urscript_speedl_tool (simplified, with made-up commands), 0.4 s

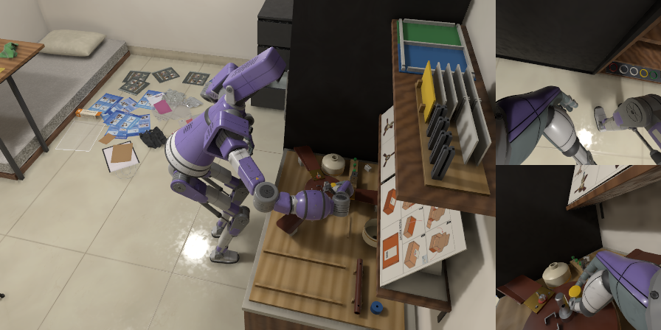R 361 1284 1147, -33 65 69, 86 -10 50, 9, tips 15 31 124, 16 65 125, 7 45 63, -11 43 56. L -58 1661 1751, -59 61 -54, -65 -75 -13, 96, tips 15 12 123, 21 -106 124, 4 -106 125, -13 -107 122. Base. Camera 2181, -1 71 71, 100 1 0

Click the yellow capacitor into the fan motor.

right: speedl(in_tool([-0.007, 0.010, 0.005, 0.16, -0.01, 0.18]), a=5)
right: rq_move(255)
right: set_thumb([0.000, 0.000, 0.000])
right: set_index([0.000, 0.000, 0.000])
right: set_middle([0.000, 0.000, 0.000])
right: set_ring([0.000, 0.000, 0.000])
left: speedl(in_tool([0.000, 0.000, 0.000, 0.00, 0.00, 0.00]), a=5)
left: rq_move(0)
left: set_thumb([0.000, 0.000, 0.000])
left: set_index([0.000, 0.000, 0.000])
left: set_middle([0.000, 0.000, 0.000])
left: set_ring([0.000, 0.000, 0.000])
set_base([0.000, 0.000, 0.000])
